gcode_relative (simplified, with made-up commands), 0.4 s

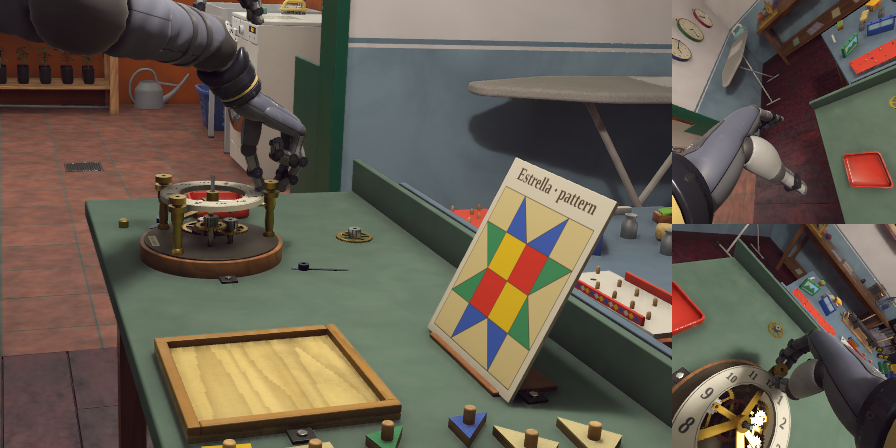R 540 -331 907, -1 -1 -100, 100 -5 -1, 15, tips 16 32 124, 23 63 125, 5 62 125, -10 40 60, -21 39 54. L 630 -25 1110, 0 0 -100, -100 0 0, 96, tips 15 12 123, 21 -106 124, 4 -106 125, -13 -107 122, -28 -104 102. Base. Camera -136 -1465 1230, 55 79 -28, 83 -56 5

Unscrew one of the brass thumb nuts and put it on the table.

T1 G91 G1 X-0.4 Y-0.6 Z-0.9 A-0.1 B0.1 C31.7 S0.6
T1 M100 (thumb) -1.1 -0.9 0.7
T1 M100 (ring) 0.1 1.6 -2.9
T1 M100 (little) -0.7 2.0 -3.0
